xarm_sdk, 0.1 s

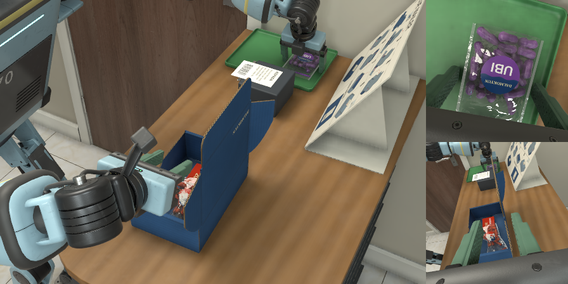R 627 -195 318, 1 91 -41, 100 -1 0, 40. L 603 582 19, 1 29 -96, 100 -5 -1, 100. Base. Camera 955 -709 923, -33 66 -68, 90 44 0
right.set_servo_cartesian([627.1, -194.8, 318.3, -180.0, -65.9, 89.3])
right.set_gripper_position(309)
left.set_servo_cartesian([602.7, 581.6, 18.8, -179.5, -16.7, 87.2])
left.set_gripper_position(776)
base.move(0.0, 0.0, 0.0)

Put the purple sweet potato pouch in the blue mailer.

right.set_servo_cartesian([627.3, -194.5, 318.2, -179.9, -65.9, 89.2])
left.set_servo_cartesian([602.8, 581.6, 18.8, -179.0, -16.5, 87.1])
left.set_gripper_position(467)
base.move(-0.1, -0.1, 0.0)
